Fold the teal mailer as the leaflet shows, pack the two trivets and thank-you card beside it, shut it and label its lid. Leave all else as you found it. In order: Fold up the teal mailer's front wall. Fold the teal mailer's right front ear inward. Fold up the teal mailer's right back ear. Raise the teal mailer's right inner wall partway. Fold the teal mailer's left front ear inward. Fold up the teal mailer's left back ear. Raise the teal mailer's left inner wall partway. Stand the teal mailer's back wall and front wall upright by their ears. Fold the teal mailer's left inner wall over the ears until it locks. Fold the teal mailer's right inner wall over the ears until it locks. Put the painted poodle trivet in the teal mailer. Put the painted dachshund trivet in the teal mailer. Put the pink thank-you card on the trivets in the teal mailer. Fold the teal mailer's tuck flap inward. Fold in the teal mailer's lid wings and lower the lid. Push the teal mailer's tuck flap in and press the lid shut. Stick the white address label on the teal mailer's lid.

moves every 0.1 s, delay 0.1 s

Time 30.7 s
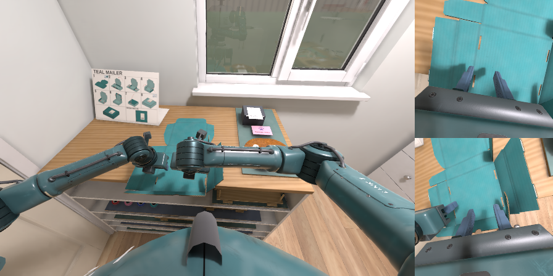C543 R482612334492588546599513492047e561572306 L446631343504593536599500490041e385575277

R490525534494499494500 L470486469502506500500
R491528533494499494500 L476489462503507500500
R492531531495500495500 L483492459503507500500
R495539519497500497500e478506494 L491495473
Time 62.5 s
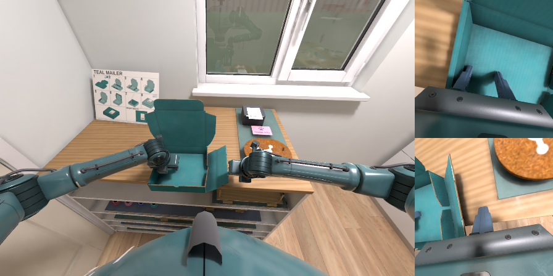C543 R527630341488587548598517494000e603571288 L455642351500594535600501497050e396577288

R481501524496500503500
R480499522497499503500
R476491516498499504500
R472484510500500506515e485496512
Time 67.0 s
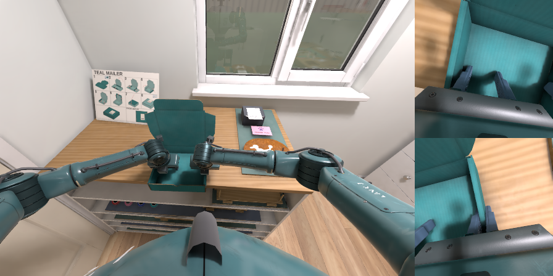C543 R496639353502590543600501494010e564576304 L455642352500594535600501497050e396576288

R501501500
R499483502500500499500e503490505
R499464502500500495500e498481510
R500455501500500491500e492476512
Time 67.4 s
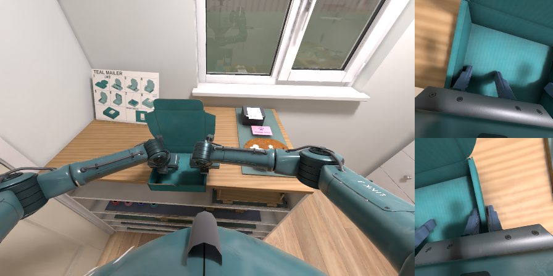C543 R496635352504591542600499494020e564575304 L455642351500594535600501497050e396576288

R500468501e492482509
R500488501
hold
R500501501500500500480
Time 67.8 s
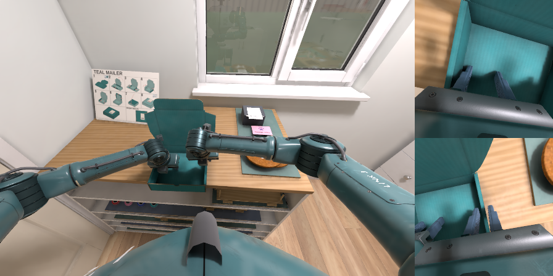C543 R496624352510590542599492494020e562568308 L455642351500594535600501497050e396576288

hold
hold
hold
hold
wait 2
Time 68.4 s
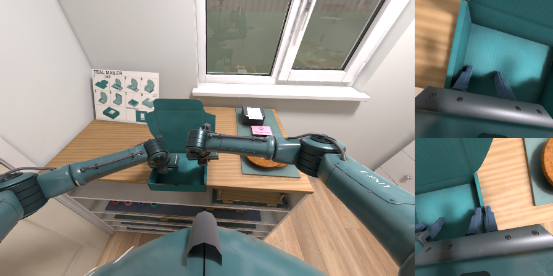C543 R496624352510590542599492494005e562568308 L455642351500594535600501497050e396576288

hold
R500503501
R500512501
R500520501
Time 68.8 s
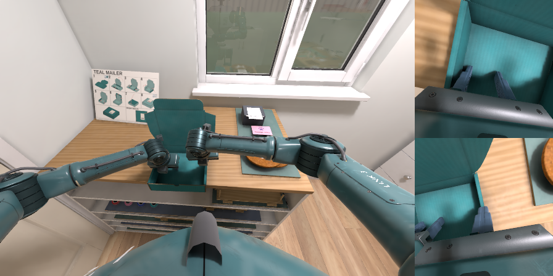C543 R496625352510590542599492494000e562568308 L455642351500594535600501497050e396576288

R500516500
hold
hold
hold
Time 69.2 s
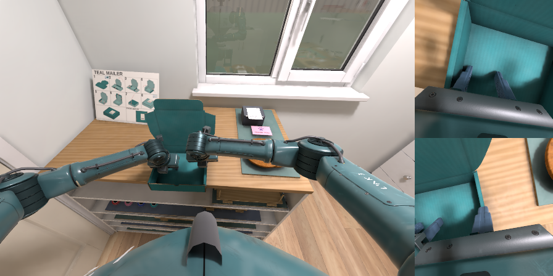C543 R496627353510590543599492494000e561569308 L455642352500594535600501497050e396576289

hold
R501491501498500504500 L500484499
R501473501498500508500 L499461499498500499460
R501470502500501507500 L494446500500502499460
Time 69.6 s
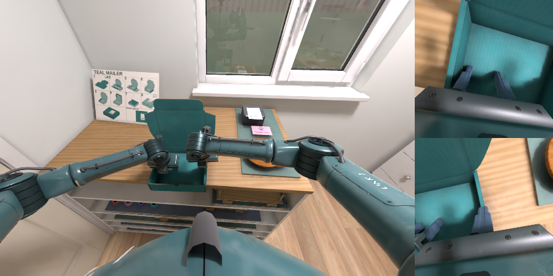C543 R496626352508590542600494494000e563569307 L455640351500594534600501497050e396575288

L488450495499505498460
L474463493498510496461
L463474491497515494500
L457480488497518493500e462476466
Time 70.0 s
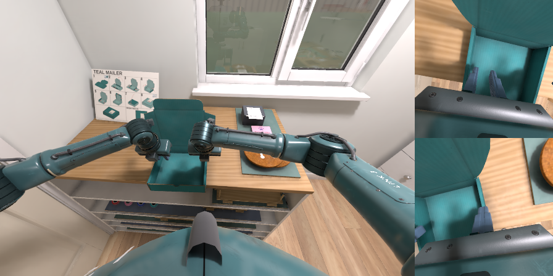C543 R496618352503591542600500493000e566567307 L450620349506594533599497490021e387567285

L456481486498519493500e467476465
L455481486498519494500
L459483487497517494500
L474489493498511496500
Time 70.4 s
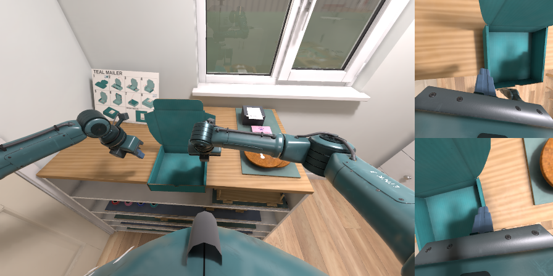C543 R496619352503591542600500493000e566567307 L431612344523594525593487465000e373558271

hold
hold
L501501500
hold
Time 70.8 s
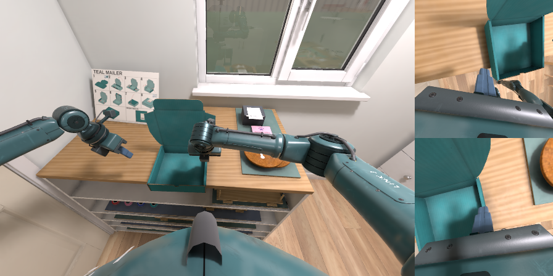C543 R496619352503591542600500493000e566567307 L425609342528594521588483456000e370555267

hold
hold
R500500500
R500500499 L500500499
L500501498
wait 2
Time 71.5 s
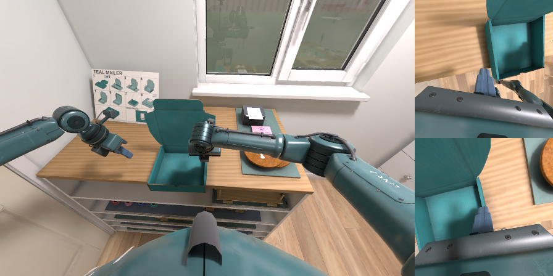C543 R496619352503591542600500493000e566567307 L425609341528594521588483456000e370555266

L500500500
R502500500500499499530
R512499497502495495500
R522498494503490490500e515490501
R527497492503488487500
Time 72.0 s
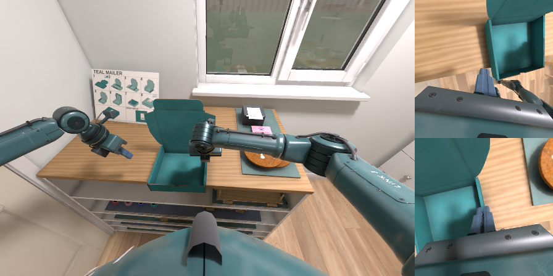C543 R498618351504590543600497496008e568567307 L425610341528594521588483456000e370555266

R527496492503487486500
R526497492504487486500
R526496493504488486500
R527497493503488486500
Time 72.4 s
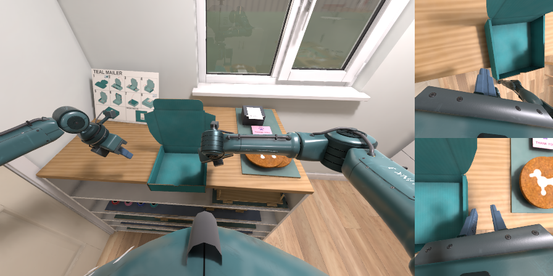C543 R509617348513586550596477514030e575562307 L425609341528594521588483456000e370555266

R527496493503488486500
R526497493504488486500
R526496493504488486500e515488497
R526496493503488486500e515486497
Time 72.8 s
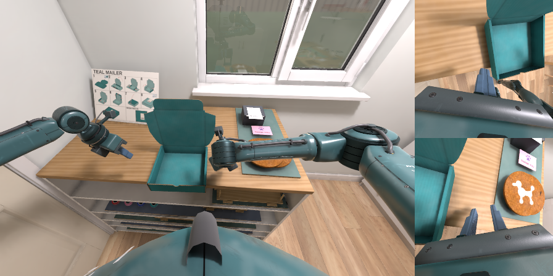C543 R520616345520580557586458528030e582558305 L425609341528594521588483456000e370555266

R526496493503488486500
R525497492503488486500
R525496493504487486500
R525496493504487486500
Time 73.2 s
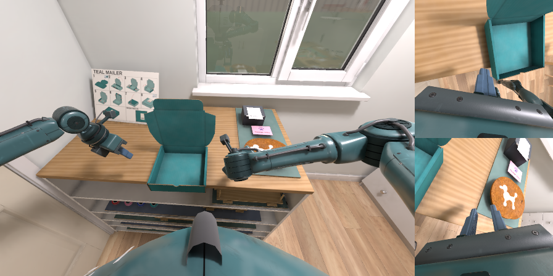C543 R531614342525572565569440540030e589553303 L425610341528594521588483456000e370555266

R525496493504488486500
R525496492503488486500
R525496493503488486500e517487491
R525496493504488487500
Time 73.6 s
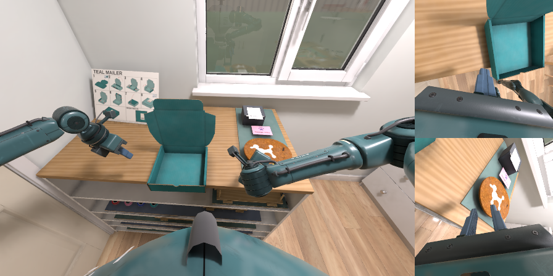C543 R541612339526563574547425547030e596549300 L425610341528594521588483456000e370555266

R525496493504488487500e521496484
R524496492503488486500e525501480
R522496493503489487500e523502479
R514498495502493492500e516501485
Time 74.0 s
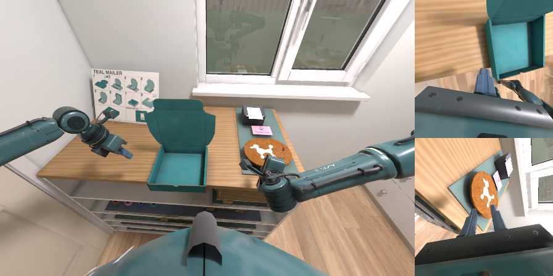C543 R552610336524553581523416549030e605547293 L425609341528594520588483456000e370555266

R505499498501497497500
hold
hold
hold
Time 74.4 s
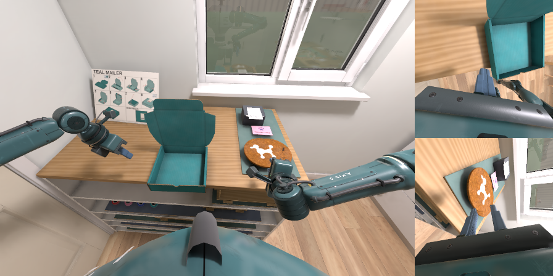C543 R555610334522550584513413548030e609547289 L425610341528594521588483456000e370555266

hold
R500512505505500499500e498518499
R501524509510500498500e495535497
R501530510512500497500e493542495
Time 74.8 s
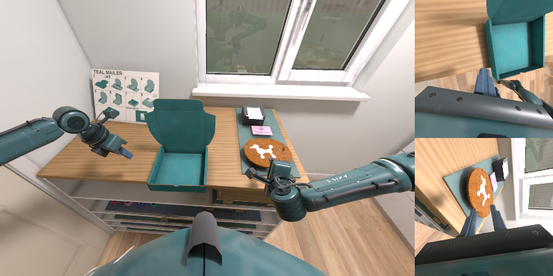C543 R555613336523546586512411544030e609549289 L425610341528594521588483456000e370555266

R501528511513499497500e492539493
R501529510513499497500e488534496
R501528511512499497500e486531497
R503522517507500498500e492522496
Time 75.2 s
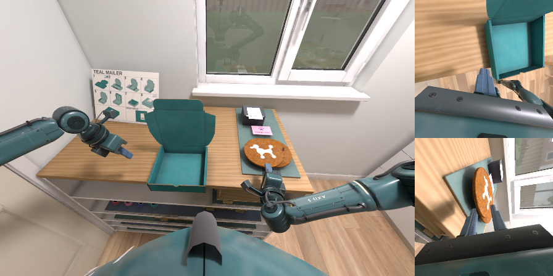C543 R556625340524528593508404527030e605566287 L425610341528594521588483456000e370555266

R506515522
R506508522500500500500
R504505517500500500486
R502502510
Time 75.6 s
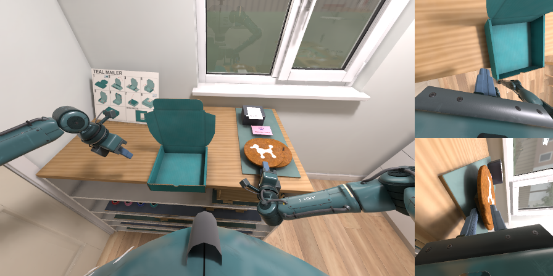C543 R558631349525524594506403523030e603571287 L425609341528594521588483456000e370555266

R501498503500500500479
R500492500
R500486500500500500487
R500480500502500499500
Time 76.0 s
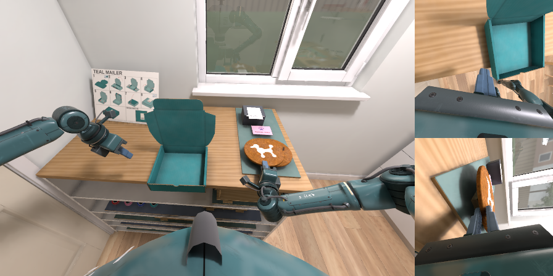C543 R559629350525524594506403523012e603570287 L425609341528594521588483456000e370555266

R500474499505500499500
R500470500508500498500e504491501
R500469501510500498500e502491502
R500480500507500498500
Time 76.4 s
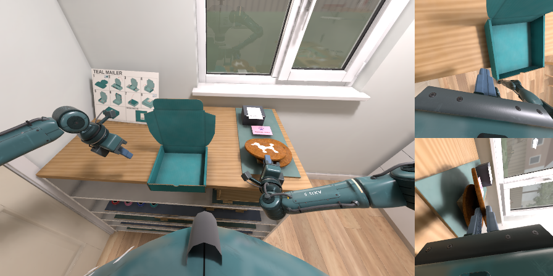C543 R559618350525515596504401515012e605567287 L425609341528594521588483456000e370555266

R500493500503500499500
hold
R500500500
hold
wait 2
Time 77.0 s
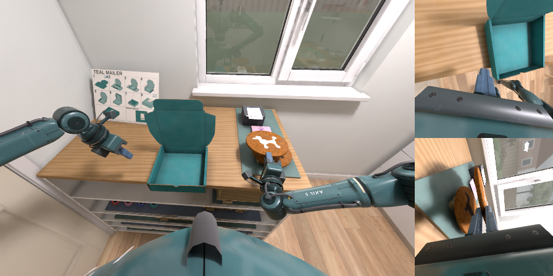C543 R559615350525511596503401510009e606566287 L425610341528594521588483456000e370555266

R482498486500494500500
R464496472500488500500
R455495464500485500500e497512497
R455494464500484500500e497514495
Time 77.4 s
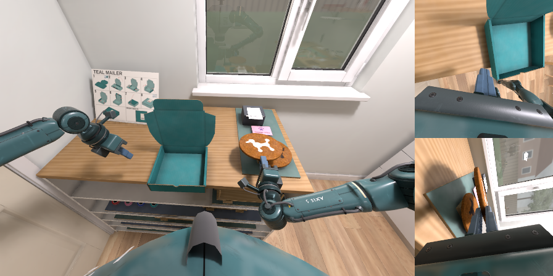C543 R549614343515511598502401511009e605567287 L425610341528594521588483456000e370555266

R456495464500484500500e497518492
R456495465500485500500
R455495467499485500500
R455495471499484500500
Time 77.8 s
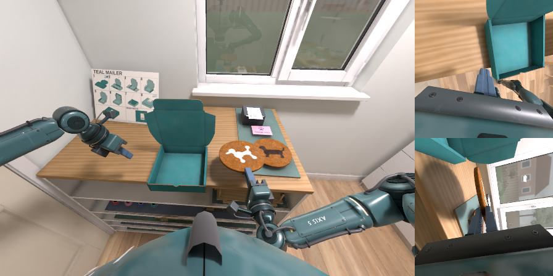C543 R530612328493512599499401511009e603574285 L425610341528594521588483456000e370555266

R454499481500483500500e483506510
R454503493500483500500e481501515
R453506509500482500500e481495518
R452510519499481500500e482491519
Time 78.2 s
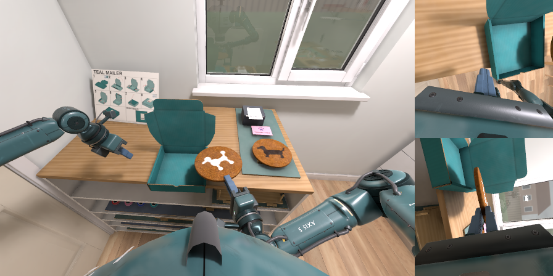C543 R511612322469512594496401512009e596577289 L425610341528594521588483456000e370555266

R452511524499481500500e481489519
R452511526499481500500e479489519
R452511527499481500500e477489518
R456510525499482499500e477490516
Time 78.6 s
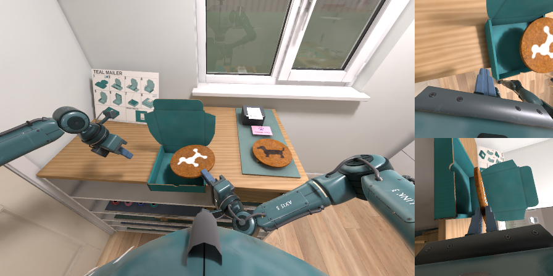C543 R491616332445513582493401511009e587573297 L425610341528594521588483456000e370555266

R473506516499489499500e485494510
R490502507e494498504
Re499500500
hold
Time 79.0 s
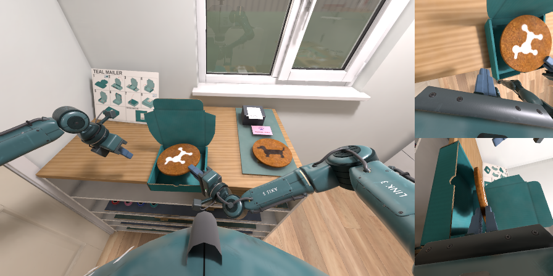C543 R481618338434515574490401511009e581571301 L425609341528594521588483456000e370555266

hold
hold
hold
R504501497500499500500
R506504495498498499500
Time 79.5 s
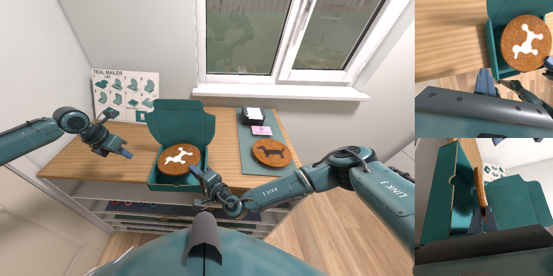C543 R481618338435515574490401511009e581571301 L425610341528594521588483456000e370555266

R504508498494499495500
R499511502491499491500
R496514504490500490500
R496515504490500490511
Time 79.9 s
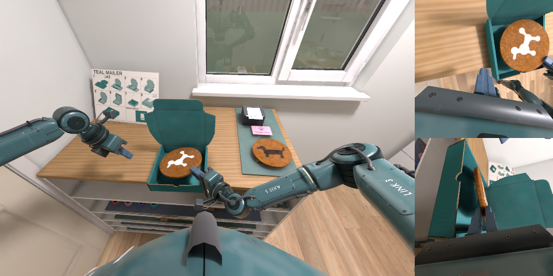C543 R482621337435525571484403518009e582568302 L425610341528594521588483456000e370555266

R498512504490500490500e487481512
R499507502489500489518
R500506502487500488500
R500508501486500487515
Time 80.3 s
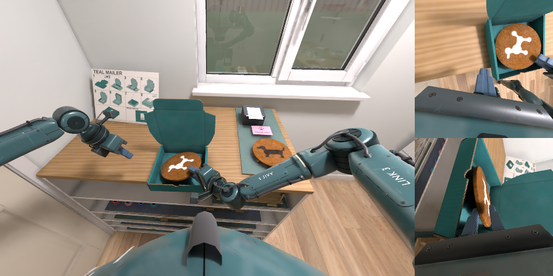C543 R481626339439544566470410532029e577560306 L425609341528594521588483456000e370555266

R501509502486501486500
R501510502486501486515e475468510
R500511502486500486500e475475507
R501514502485500486517e474479505
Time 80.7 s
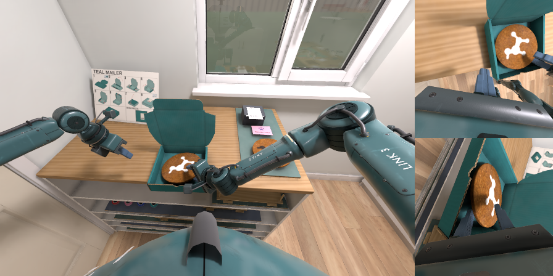C543 R480629339450567555455425549051e568547311 L425609341528594521588483456000e370555266

R499514504486501487500e470481504
R499512503487501488500e472485503
R502499497491500492500e491489500 Le500499500
R506483493e512489499
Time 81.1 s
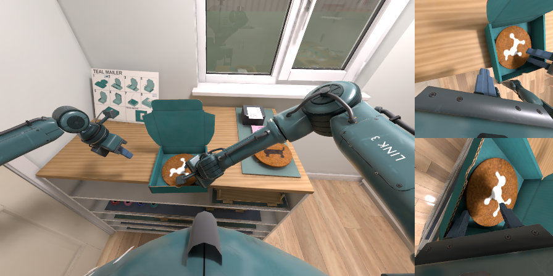C543 R480634340464584540443446562068e557539313 L425609341528594521588483456000e370555266

R508466492e518480498 L501500500e501500502
R506457494500501500500
R503469497
R501490498
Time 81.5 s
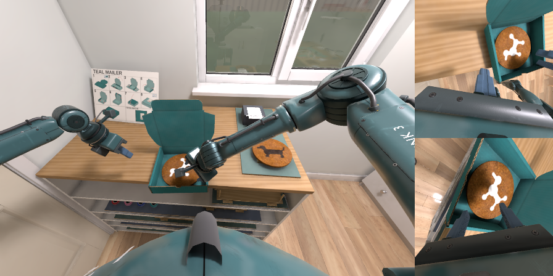C543 R482622337466586537441450564068e562531312 L425609342528594521588483456000e370555266

hold
hold
hold
R521496500502503502460
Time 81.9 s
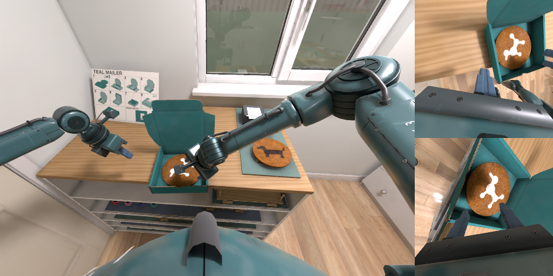C543 R483619337466587537442450564068e563529312 L425610341528594520588483456000e370555266

R543492501505505503460
R554490501507507504460
R553490500507507504464
R551490499506507504500
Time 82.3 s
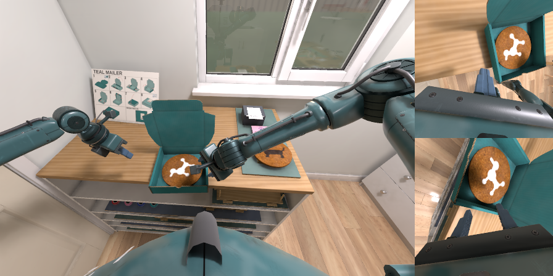C543 R497617337466583544448444564051e578529309 L425609341528594521588483456000e370555266

R551490500506507504500e558512470
R552490500506507504500e560518462
R553491500506507503500e557519456
R552493501507507503500
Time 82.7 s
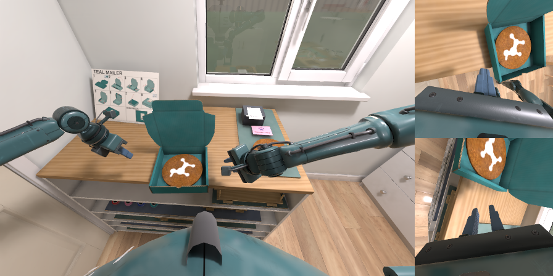C543 R519612337466576555458436564024e602534296 L425610341528594521588483456000e370555266

R552496501507507504500e544516449
R553499500506507504500e538516444
R554501500506508504500e532511445
R553502501507507504500
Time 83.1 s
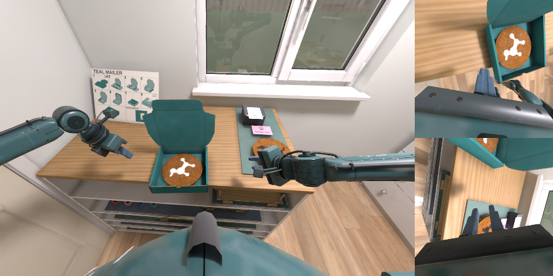C543 R541610337469569565467428561024e621540274 L425609341528594520588483456000e370555266

R553503501507507504500
R554503501506507503500
R554503500506508504500
R553503500507508504500
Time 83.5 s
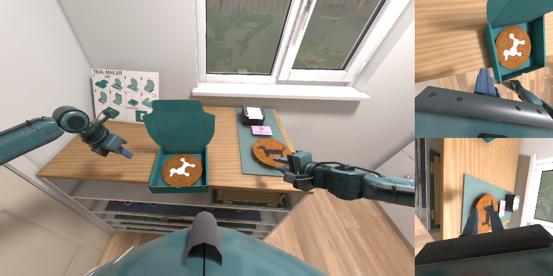C543 R564611337473561575477421556024e630543253 L425609341528594521588483456000e370555266

R550503500506507503500
R533501501504504502500
R512500501
hold
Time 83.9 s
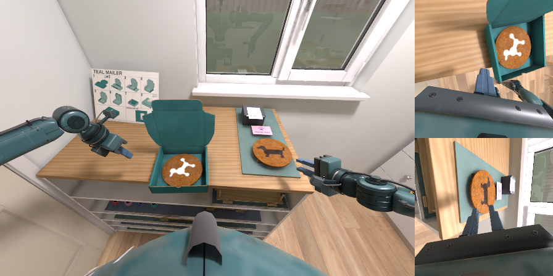C543 R584612337477553582486415551024e631542240 L425609341528594521588483456000e370555267

hold
hold
R499509504503500501500
R498518508506500501500
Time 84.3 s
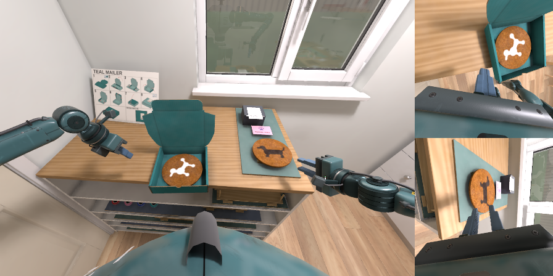C543 R584612337477553582486415551024e631542239 L425609341528594521588483456000e370555266

R497524510508500502500
R497525511509500503500
R496527512509500503500
R496527512509500503500
